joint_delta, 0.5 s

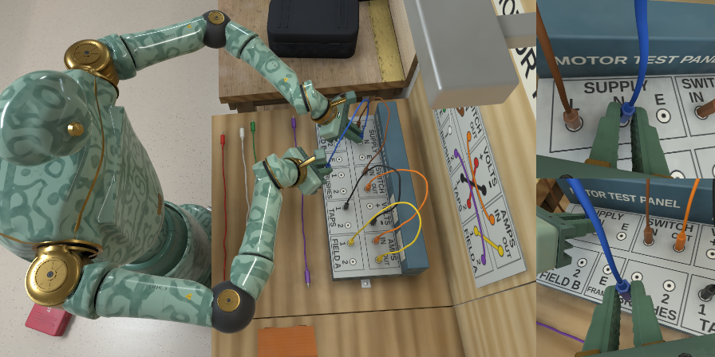R joints 95 17 -97 94 64 -66 82, 604 36 144, 62 34 -71, 47 -88 -1, 12. L joints 87 31 -95 77 61 -47 62, 710 150 84, 68 -21 -70, -29 -96 0, 12. Torso joints 283. Base. Camera 513 -391 1109, -5 39 -92, 100 -6 -8

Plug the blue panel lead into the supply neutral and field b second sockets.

R500499500496502502496488 L481486497469497520485488 T499 B500500500
